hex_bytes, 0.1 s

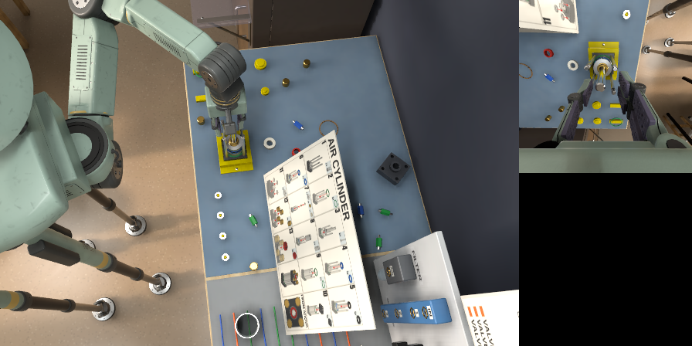R -53 930 446, 0 100 0, -99 1 -15, 42. Base. Camera 1938, 2 95 33, 100 -2 0

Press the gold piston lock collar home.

7FE80382B800800800A6F800800800
